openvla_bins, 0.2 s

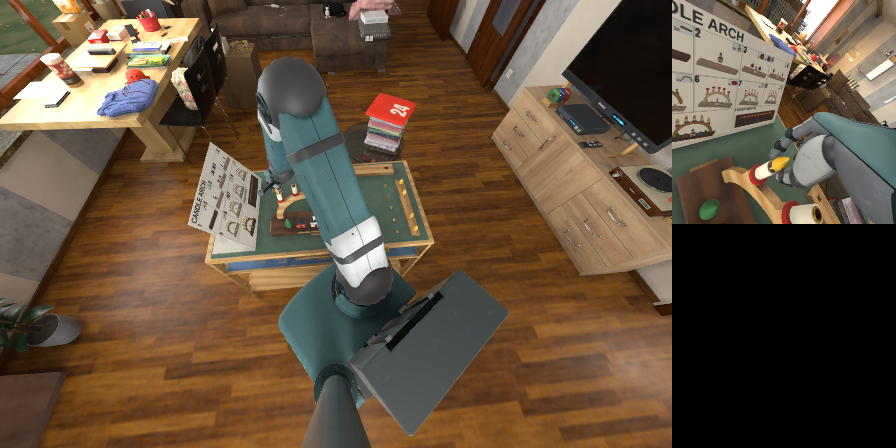R -235 -136 894, 0 50 87, -54 -73 42, 0, tips 4 36 124, 27 54 124, 7 45 69. Base. Camera 1709, 0 -50 -87

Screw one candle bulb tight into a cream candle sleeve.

128 128 128 128 128 128 0 133 131 128 126 124 127 128 128 128 128 128 128
